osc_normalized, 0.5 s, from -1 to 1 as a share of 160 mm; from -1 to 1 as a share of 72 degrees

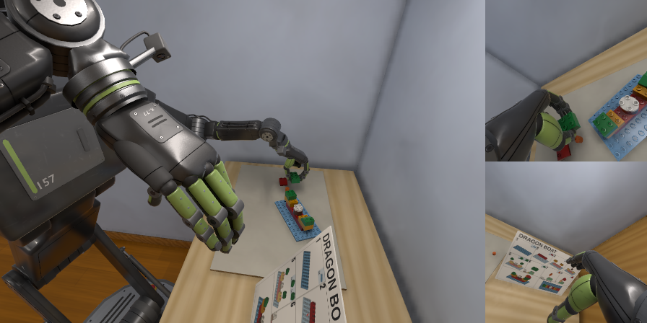R 464 -59 438, 0 0 -100, 100 0 0, 96, tips 15 -12 123, 21 106 124, 4 106 125, -13 107 122, -28 104 102. L 482 529 100, 0 -1 -100, -87 -50 0, 26, tips 15 -25 124, 24 -66 125, 7 -66 125, -10 -41 57, -22 -41 52. Base. Camera 611 -230 648, -35 77 -54, 91 41 -1

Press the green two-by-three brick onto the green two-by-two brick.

[0.000, 0.000, 0.000, 0.000, 0.000, 0.000, -1.00, 0.000, 0.000, 0.000, 0.000, 0.000, 0.000, 0.000, 0.000, 0.000, 0.000, 0.000, 0.000, 0.000, 0.000, 0.000, 0.014, -0.365, 0.035, 0.005, 0.001, 0.117, 0.78, 0.000, 0.000, 0.000, 0.000, 0.000, 0.000, 0.000, 0.000, 0.000, 0.000, 0.000, 0.000, -0.003, -0.008, -0.007, 0.000, 0.000, 0.000]
